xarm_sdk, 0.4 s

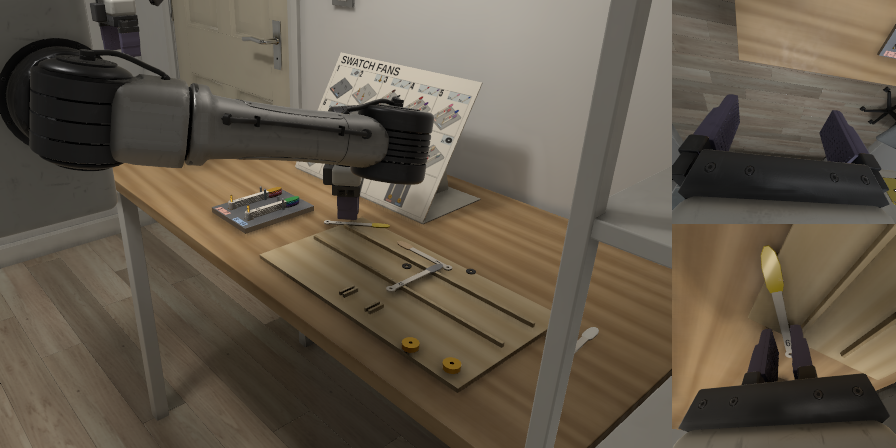R 553 -61 38, 0 0 -100, -72 -69 0, 18. L 332 443 304, 0 0 -100, 0 -100 0, 94. Base. Camera -146 -890 538, 56 70 -44, 78 -63 0
right.set_servo_cartesian([552.5, -61.0, 38.2, -179.9, 0.1, -46.4])
right.set_gripper_position(160)
left.set_servo_cartesian([331.6, 442.9, 304.1, 180.0, 0.0, 0.0])
left.set_gripper_position(850)
base.move(0.0, 0.0, 0.0)

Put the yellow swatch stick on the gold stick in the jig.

right.set_servo_cartesian([561.1, -57.8, 26.0, -179.9, 0.1, -46.4])
left.set_servo_cartesian([331.6, 443.0, 304.2, 180.0, 0.0, 0.0])
base.move(0.0, 0.2, 0.0)
